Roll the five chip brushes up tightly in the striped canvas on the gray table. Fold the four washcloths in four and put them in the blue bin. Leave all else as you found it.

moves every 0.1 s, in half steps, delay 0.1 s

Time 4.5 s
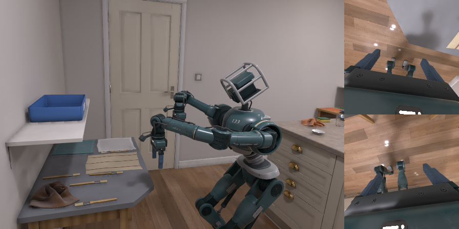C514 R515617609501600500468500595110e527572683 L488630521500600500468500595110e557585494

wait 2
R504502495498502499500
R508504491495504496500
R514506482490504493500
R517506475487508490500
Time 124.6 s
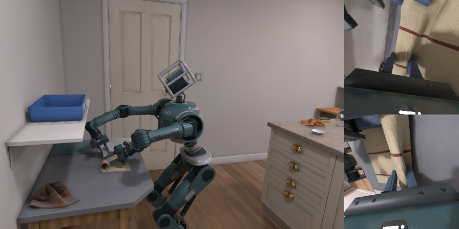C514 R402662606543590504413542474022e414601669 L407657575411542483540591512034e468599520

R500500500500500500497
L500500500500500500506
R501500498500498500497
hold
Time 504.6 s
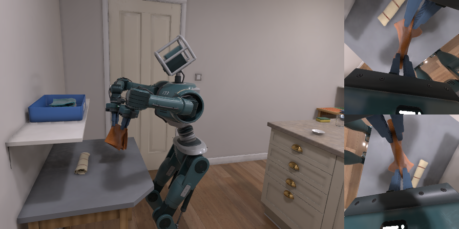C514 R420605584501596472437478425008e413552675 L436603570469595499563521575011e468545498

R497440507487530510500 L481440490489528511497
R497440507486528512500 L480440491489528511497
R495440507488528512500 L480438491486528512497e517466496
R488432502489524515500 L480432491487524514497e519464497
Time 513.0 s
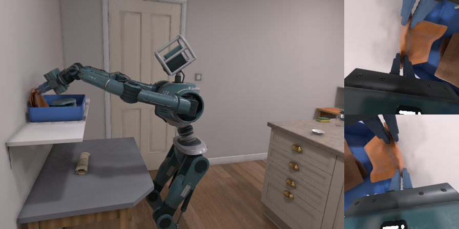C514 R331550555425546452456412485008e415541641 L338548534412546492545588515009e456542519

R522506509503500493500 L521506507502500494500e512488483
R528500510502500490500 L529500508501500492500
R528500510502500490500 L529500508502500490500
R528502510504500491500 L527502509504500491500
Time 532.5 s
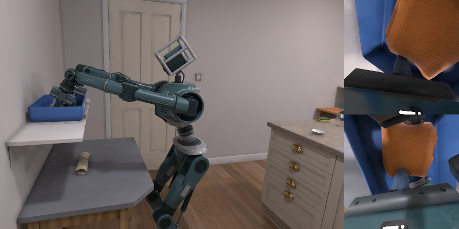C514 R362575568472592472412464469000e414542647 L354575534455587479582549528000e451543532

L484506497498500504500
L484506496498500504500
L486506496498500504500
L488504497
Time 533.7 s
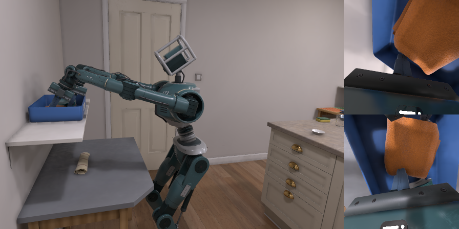C514 R362575568472592472412464469000e414542647 L353569533451584477580554527000e451541533

hold
hold
R502490501500500500507 L507488503502502501507
R504478502499500502508 L515474506504502502508
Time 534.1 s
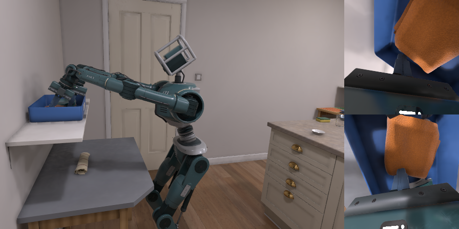C514 R362575568472592472412464469000e414542647 L353568533451584477579554527000e452541533

R506470501 L521466507504502502500
R506468502499500502504 L520468509504502502504
R504470502 L519470506504504502500e515476476
R504470502499500502515e506480501 L521470507504504500515
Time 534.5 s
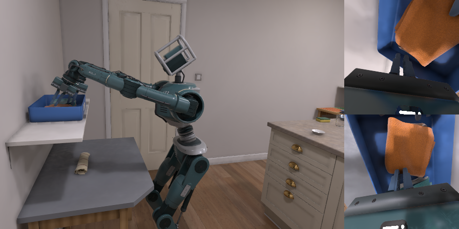C514 R363570568471592472412463470010e414540647 L357562535449584480579555527010e454537527

R503466503498500506500e507478509 L526470511506504501500
R503460508495500507521 L531472515510504502521
R502460512494498508500 L532474518510506502500
R500458511493498510521 L531474515511506500521
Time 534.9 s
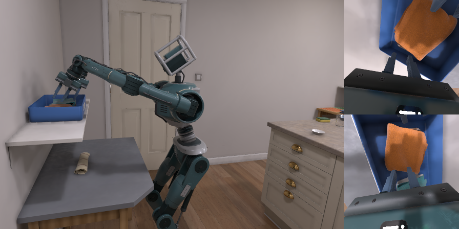C514 R363562569468590470413460470034e415536648 L362556537448584485579554528034e458533521

R501458509494498508500 L531474515511506500500
R502458510494500508522 L531472515511506500521
R502458510496500509500 L531472515511506500500
R501462509496500509500 L530474517509506499500
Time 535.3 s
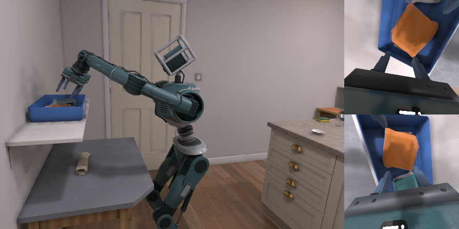C514 R363553571463586466417453471063e416533653 L369550540447584494580553528064e461531515

R499476506 L519486510506504501500
hold
L498502499
hold
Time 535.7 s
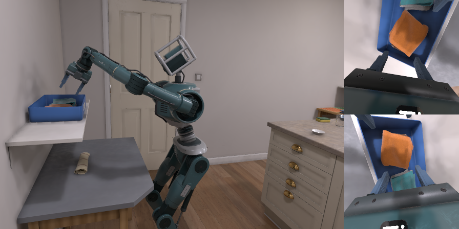C514 R363548573459584464419449472070e417531654 L373547542446584500581552528070e464531512

R505500504500500500505 L506500501498500499506
R529496523502500501500 L537496500497500497500
R557492546507502499505e508484553 L572490500498498495507
R572488557510504498500 L591486500498496495500
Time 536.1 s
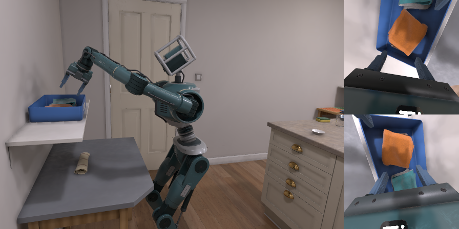C514 R365548574459584465419449472075e417531657 L376547542447585499581551528076e465530510

R573488557510506498505 L594486499496496494505e544482458
R572492557510506498500 L590488497496498494500e543480464
R569494558510504498500 L590492499497498492500
R564502560510502496500 L587500494498498490500
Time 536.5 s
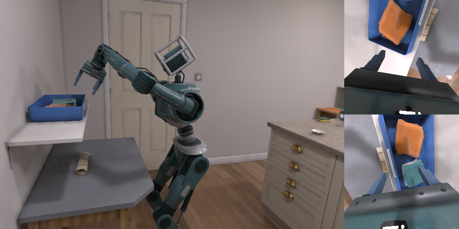C514 R381546586459587472417452472085e419528669 L395544542450587496583549528085e474527501

R557512561509502493500 L584512486497496488500
R552518561508502491500e514502549 L579518483497496488500
R550520562508502491503 L579518483498498488503
R551520563509504493500 L581516484498498488500
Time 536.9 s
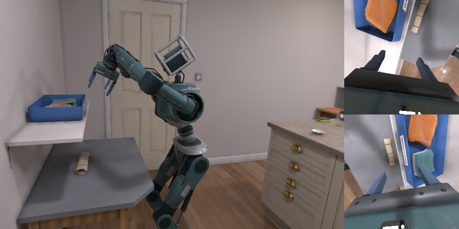C514 R393547599462590478415457470085e422528680 L413546540457590493585543529085e482527493

R552518561509504493500 L581516482498498488500e540504472
R552518561508502491500 L581516484498498488500e544502473
R552518561508502491500 L581518484498498488500e543502475
R552518561509502493500 L579518483498498488500e551496478
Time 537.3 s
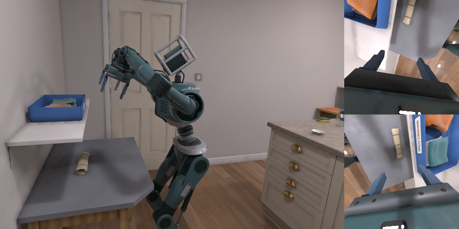C514 R404551612466593484412463470088e426530690 L430550537464593491588537530088e491528487

R547518557509502493500 L574516484498498488503e552494481
R530512537 L548510490e533496490
hold
hold
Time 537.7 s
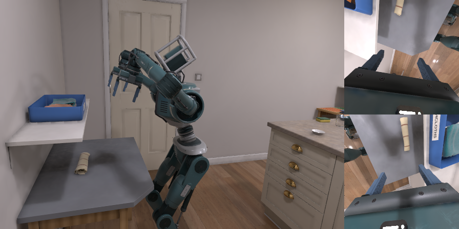C514 R414554624470595490410468469088e430532698 L445553534470595490590532531091e500528482

hold
hold
hold
hold
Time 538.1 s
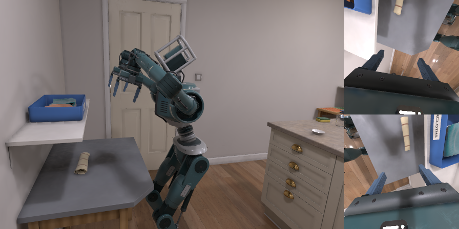C514 R414554624471595490410469469088e430532698 L445553534470595490590531531091e500528482

hold
hold
hold
hold
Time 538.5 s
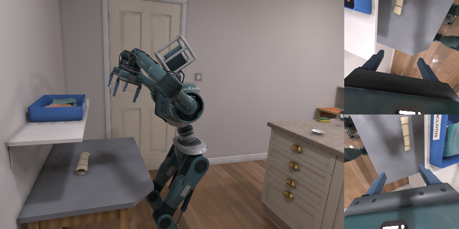C514 R414554624471595490410469469088e430532698 L445553534470595490590531531091e500528482

hold
hold
hold
hold
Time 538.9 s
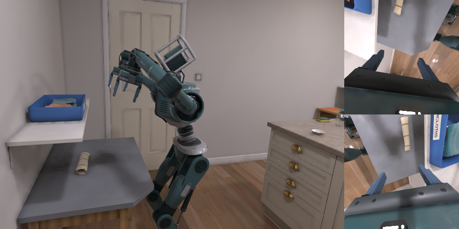C514 R414554624471595490410469469088e430532698 L445553534470595490590531531091e500528482

done
